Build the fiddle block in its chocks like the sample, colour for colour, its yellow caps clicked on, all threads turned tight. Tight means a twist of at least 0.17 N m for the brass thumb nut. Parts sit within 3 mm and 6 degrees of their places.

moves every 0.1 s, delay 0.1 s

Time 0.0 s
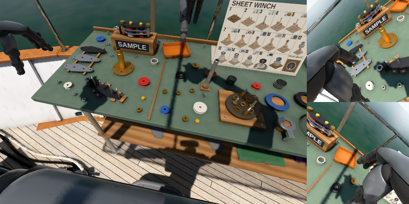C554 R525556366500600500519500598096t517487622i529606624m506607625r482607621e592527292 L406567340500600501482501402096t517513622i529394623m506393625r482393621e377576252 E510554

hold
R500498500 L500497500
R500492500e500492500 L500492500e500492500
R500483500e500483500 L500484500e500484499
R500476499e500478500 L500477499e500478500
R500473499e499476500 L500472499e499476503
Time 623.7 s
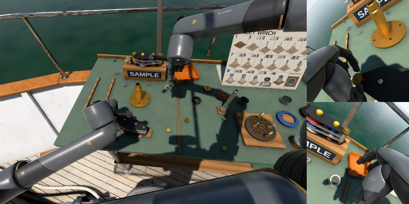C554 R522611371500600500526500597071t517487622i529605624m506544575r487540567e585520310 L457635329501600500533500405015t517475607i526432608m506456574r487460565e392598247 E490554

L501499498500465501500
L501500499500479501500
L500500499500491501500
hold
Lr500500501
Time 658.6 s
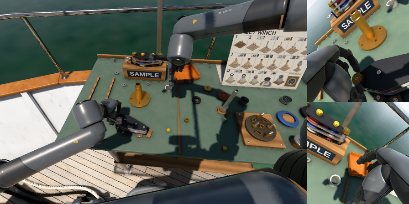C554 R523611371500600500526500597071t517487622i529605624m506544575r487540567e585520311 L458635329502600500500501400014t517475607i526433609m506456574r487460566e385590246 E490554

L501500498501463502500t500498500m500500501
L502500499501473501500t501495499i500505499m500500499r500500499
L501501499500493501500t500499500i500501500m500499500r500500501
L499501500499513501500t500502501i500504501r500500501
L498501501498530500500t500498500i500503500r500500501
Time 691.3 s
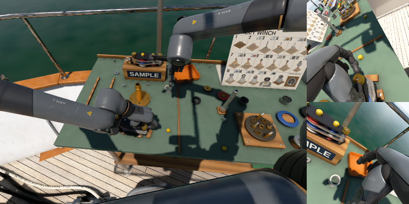C554 R522611371500600500526500597071t517487622i529605624m506544575r487540567e584520311 L492635313500600500401500484010t516472607i526435609m506456569r487460561e397535288 E490554

Li500498500m500500503r500500503
L499500500500501500500t501501500m500500504r500500504
L499500499500500500500m500500504r500500504
L500501498500490500500m500500503r500500503
L499502498500478500500
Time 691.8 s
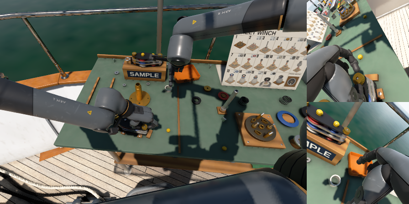C554 R522611371500600500526500597071t517487622i529605624m506544575r487540567e584520310 L492635313500600500402500483014t517475607i526432609m506456573r487460565e395539286 E490554

L497503498500465501500
L498502499501455501500
L499502500502450500500e498556484
L501501501502449500500
L501500501502450500500
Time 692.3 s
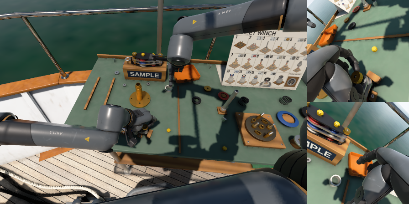C554 R522611371500600500526500597071t517487622i529605624m506544575r487540567e585520311 L491635314500600499440499420015t517475607i526432609m506456574r487460566e390568277 E490554

L500500500502450500500e529540509
L500500499502450501500t501497500i500503499
L500500498502452501500t501498500i500502500
L501500498502460501500t500496500i499505500e537532505
L501500498501472501500i500505500
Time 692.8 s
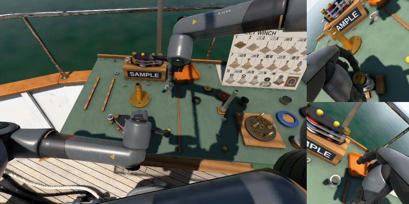C554 R522611371500600500526500597071t517487622i529605624m506544575r487540567e585520310 L490635314501600500519499402012t517473607i526434609m506456574r487460566e403585279 E490554

L501500499500494501500t500499500i500505500
L501501500499516501500t501495498i499506497m500500499r500500499
L501501500499534501500t502488495i499512493m500500497r500500497e472472501
L501501500499543500500t503482492i499517490
L501500499498547500500m500500497r500500497
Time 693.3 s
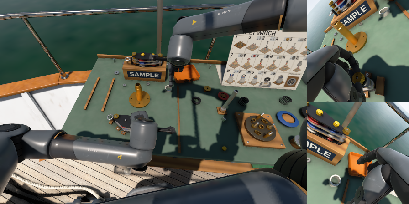C554 R522611371500600500526500597071t517487622i529605624m506544575r487540567e585520310 L491635314500600500517500401008t517471607i525437609m506456573r487460565e403585280 E490554

L501500499498548500500t504481491i499519489m500500497r500500497e466460491
L501500498498549500500m500500497r500500497
L501500497498548499500t504483492i499518490m500500497r500500497
L501499497498548499500t504485493i499516491m500500497r500500497e491454505
L501499497499547500500t503489495i499512494
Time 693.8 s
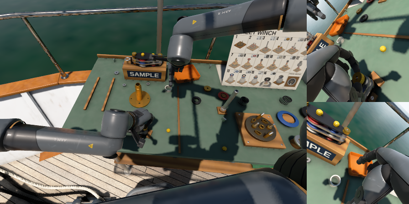C554 R522611371500600500526500597071t517487622i529605624m506544575r487540567e585520310 L491635314500600500435500424007t516470607i525437609m506456568r487460560e389565276 E490554

L501498498499539500500t501496498i499504498m500500501r500500501
L500498499499527500500t500501500i500499500m500500502r500500502
L500499499500506500500
L500500498500484500500t500502501i500498500
L498501498500467500500t500503501i500498500e487545481
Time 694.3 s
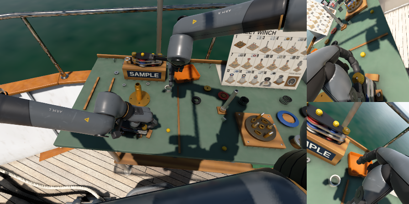C554 R522611371500600500526500597071t517487622i529605624m506544575r487540567e584520310 L491635313500600500406500467009t515472608i526436609m506456568r487460560e389549281 E490554

L498502499501457500500t500504500i500497500
L500502501501452500500t500502499e503550489
L500501502502451501500
L500500501502452501500e522540505
L500500500502452500500t502500500i500501499m500500507r500500506
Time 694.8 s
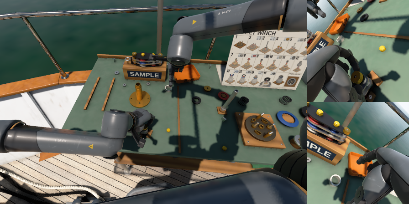C554 R522611371500600500526500597071t517487622i529605624m506544575r487540567e585520311 L491635314500600499451499413014t515475607i526432609m506456568r487460560e390570277 E490554

L499500500502452500500t502497500i500503499m500500505r500500505e535538509
L499499499502454501500t502498500i500502500m500500505r500500505
L500499499502461501500t501496500i500504500
L501500499501472501500t501499500i500502500m500500501r500500501e528521503
L501500499500494501500t501493498i500507497m500500498r500500498
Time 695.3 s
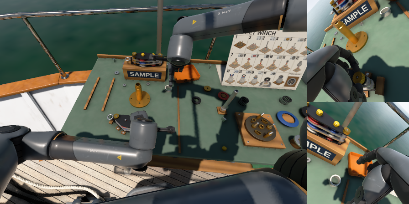C554 R522611371500600500526500597071t517487622i529605624m506544575r487540567e584520311 L490635314501600500532500405011t517473607i526435609m506457575r487460567e407589279 E490554

L500500500499516501500t502486494i499513493m500500497r500500497
L500501501499534501500t502484493i499515492m500500497r500500497
L500500500499543500500t501489495i499511494m500500497r500500497e464464497
L500500500498547500500t502487495i499513494m500500497r500500497
L500501500498548500500t503486494i499515492m500500497r500500497
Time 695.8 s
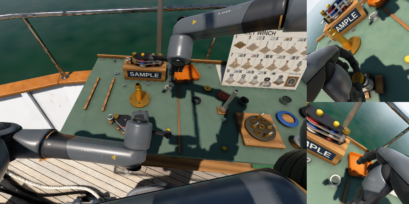C554 R522611371500600500526500597071t517487622i529605624m506544575r487540567e585520311 L491635314500600500492500400008t517470607i526436608m506456571r487460563e396577279 E490554

L500501499498549500500t504484493i499516491m500500497r500500497e473460492
L500500498498548499500m500500497r500500497
L500500498498548499500t504486493i499515492m500500497r500499497e492453506
L500499498499547500500t502489496i499511495r500499499
L500498499499539500500t501496499i500504499m500500501r500500501
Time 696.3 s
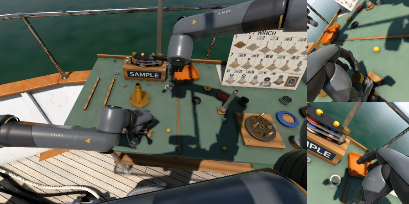C554 R522611371500600500526500597071t517487622i529605624m506544575r487540567e585520310 L492635314500600500423500437007t516470607i526436608m506456566r487460558e388560277 E490554

L500497499499530499500t500501500i500499500m500500502r500501502
L500497500500516499500t501502500
L500498500t500503500i500498499
Lt500503501i500498500
Lt500502500m500500501r500500501
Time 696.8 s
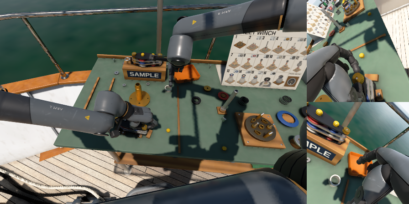C554 R522611371500600500526500597071t517487622i529605624m506544575r487540567e584520311 L492635313500600500403500476010t516472607i526434608m506456568r487460560e393542284 E490554

Lt501502500i500499500m500500504r500500504
L501500501500501500500i500499500m500500505r500500505
L502500501m500500505r500500505
L501501500500491501500
L500502499500479501500m500500502
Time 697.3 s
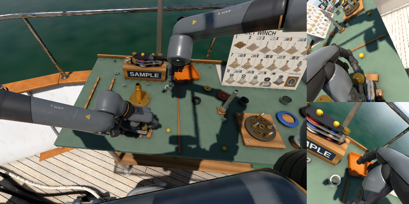C554 R522611371500600500526500597071t517487622i529605624m506544575r487540567e584520310 L492635313500600500403500477014t517475608i526432609m506457573r487460565e393542285 E490554

L498502499500466500500t500501500e484548479
L498502499501457500500
L499501500502452500500r500500501
L501500500502451500500e513545497
L501500500502451500500
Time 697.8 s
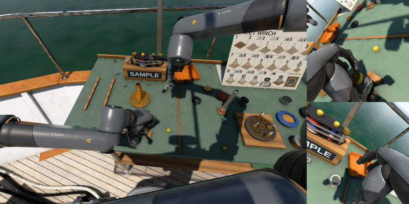C554 R522611371500600500526500597071t517487622i529605624m506544575r487540567e585520311 L492635314500600499443500418014t517475607i526432609m506457575r487460567e391570277 E490554

L501500500502452501500
L500500499502452501500t501497499i500502499r500500499e536538510
L499500499502454501500t501498500i500502500r500499500
L500500498501461501500t500496500i499504500
L501500498501472501500t500501501i500504501
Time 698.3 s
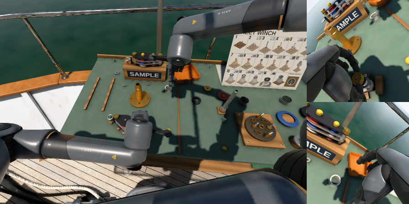C554 R522611371500600500526500597071t517487622i529605624m506544575r487540567e585520311 L491635315501600500519500402012t517474607i526434608m506457575r487460566e404586279 E490554

L501500499500495501500i499504500e507502503
L501500500499518501500t501498499i500502499
L500501501499536500500t501489496i499509495m500500498r500500497
L500501500499545500500t502482493i499514492m500500497e462463496
L500500500498550500500t502482492i499516491m500500497r500500497
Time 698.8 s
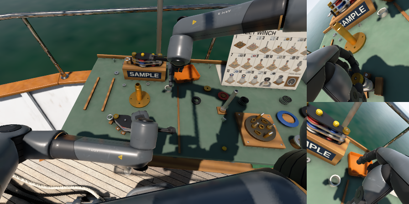C554 R522611371500600500526500597071t517487622i529605624m506544575r487540567e584520310 L491636314500600500516500401009t518472607i525438608m506457574r487459566e403586279 E490554

L500500500498551500500t503481492i499517491m500500497r500500497
L500500499498551499500m500500497r500500497e473457493
L499499499498550499500m500500497r500500497
L500499499498551500500t504484493i499516492m500500497r500500497
L500498500499550500500t502489495i499512494e508438521
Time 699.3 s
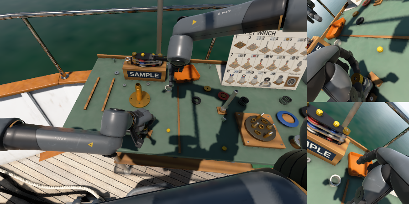C554 R522611371500600500526500597071t517487622i529605624m506544575r487540567e585520310 L492636314500600500424500435007t516471608i525437609m506456569r487459561e388558278 E490554

L500497500500541499500t501496498i500504498m500500501r500500501
L501496502500528499500t500501500i500499500m500500502r500500502
L501497501500506500500t500502500
L500499500500483501500t500502500i500498500
L498503497499465501500t500502500i500497500
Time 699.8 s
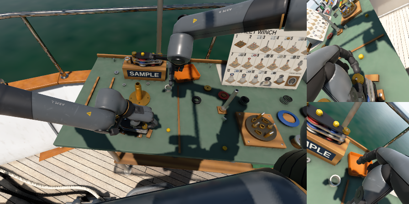C554 R522610371500600500526500597071t517487622i529605624m506544575r487540567e584519310 L492635313500600500402500480010t516472608i525436609m506456569r487459561e394540285 E490554

L497503499501455501500t500502500i500497500
L498502501502450500500i500497500m500500503r500500503e498555483
L500501501502449500500t501501500
L501501501502449500500
L500500500502449500500t501499500m500500503r500501503e529542507
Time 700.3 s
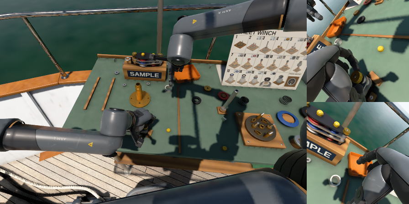C554 R522611371500600500526500597071t517487622i529605624m506544575r487540567e585520311 L492635314500600499447499415014t516475608i526431609m506456572r487459563e390569276 E490554

L499500499502449501500t501496499i500503499m500500502r500501502
L500500499502451501500t501493498i500506498m500500499r500500499e541538509
L501500498501460501500t500496500i499504500m500500501r500500501
L501500498501471501500t500499499i500502499m500500501r500500501
L501500499500495501500t501493497i499508496m500500499r500500499
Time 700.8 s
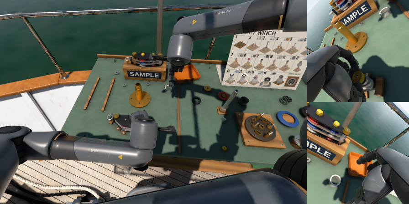C554 R522611371500600500526500597071t517487622i529605624m506544575r487540567e584520310 L491635315501600500532500405009t517471607i526435608m506457573r487460565e407590279 E490554

L500500499499518501500t503485493i499515492m500500497r500500497
L500500500499536500500t503485493i499516491m500500497e469469501
L501500500499545500500t503483492i499517491m500500497r500500497
L501500500498550500500m500500497r500500497
L501500499498552500500m500500497e468458492
